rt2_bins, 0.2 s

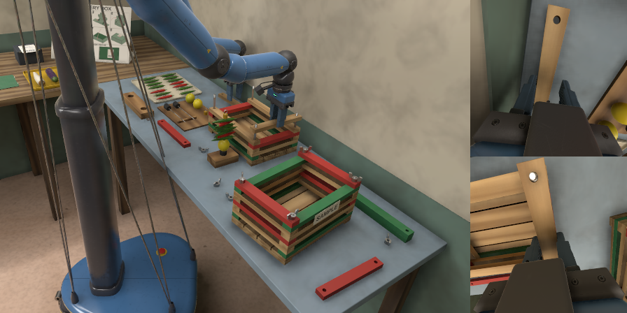R 516 132 152, -1 0 -100, 52 -86 -1, 29. L 394 562 43, 0 0 -100, -82 -58 0, 42. Base. Camera 244 -1155 843, 9 83 -55, 100 -6 7

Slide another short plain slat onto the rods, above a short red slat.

0 128 128 111 128 128 128 255 129 129 123 128 128 128 141 128 128 128
